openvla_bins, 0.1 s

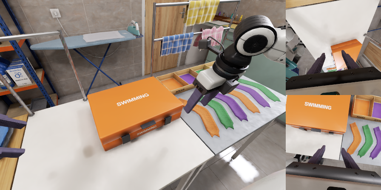R 191 37 466, -11 60 79, 89 -29 35, 69. L -320 110 335, 39 41 83, -44 -71 56, 70. Base. Head -24 40. Camera 1360, 0 -77 -64

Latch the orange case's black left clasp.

done
